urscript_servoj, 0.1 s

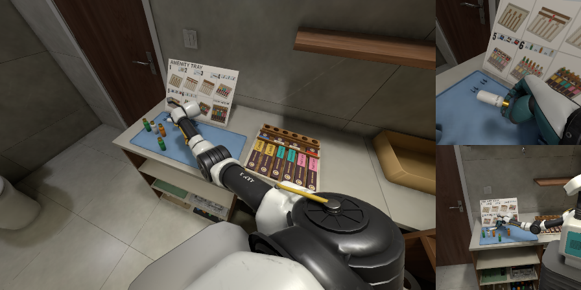R joints 55 -1 41 -6 -47 51, 760 -218 23, 31 39 -87, 78 -62 0, 7, tips 15 30 124, 15 61 126, 6 43 73, -10 40 65, -21 39 58. Torso joints 332. Base. Head -32 47. Camera 83 -45 579, 55 -36 -76, -52 -85 2
servoj([0.9569, -0.0099, 0.7201, -0.0999, -0.8227, 0.8898])
rq_move(237)
set_thumb([0.015, 0.030, 0.124])
set_index([0.015, 0.061, 0.126])
set_middle([0.006, 0.043, 0.073])
set_ring([-0.010, 0.040, 0.065])
set_little([-0.021, 0.039, 0.058])
set_torso([0.332])
set_base([0.000, 0.000, 0.0000])
set_head([-0.5514, 0.8155])

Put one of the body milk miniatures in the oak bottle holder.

servoj([0.9584, -0.0094, 0.7471, -0.0968, -0.8506, 0.8856])
rq_move(255)
set_thumb([0.015, 0.035, 0.123])
set_index([0.016, 0.056, 0.125])
set_middle([0.006, 0.043, 0.070])
set_ring([-0.010, 0.040, 0.064])
set_little([-0.021, 0.040, 0.056])
set_base([0.000, 0.000, 0.0001])
